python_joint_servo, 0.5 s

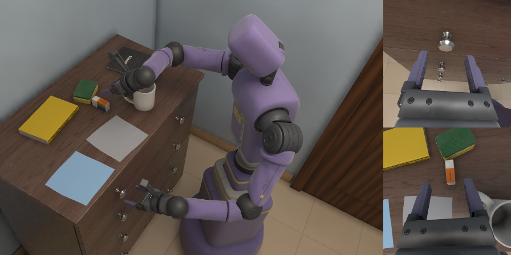R joints 89 36 -70 95 -146 110 86, 496 -209 288, 53 -52 -67, -70 -71 0, 50. L joints 24 24 -19 86 -111 42 -48, 474 91 79, 64 -63 -44, -71 -71 -1, 56. Torso joints 282. Camera 576 682 1136, -27 -60 -75, -95 28 12
right.servo_j([1.559, 0.622, -1.214, 1.661, -2.555, 1.912, 1.499])
right.gripper.move(0.050)
left.servo_j([0.420, 0.417, -0.327, 1.500, -1.939, 0.732, -0.834])
left.gripper.move(0.056)
torso.move(0.282)

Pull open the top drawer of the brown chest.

right.servo_j([1.559, 0.622, -1.214, 1.662, -2.554, 1.913, 1.499])
left.servo_j([0.482, 0.352, -0.359, 1.367, -1.924, 0.699, -0.906])
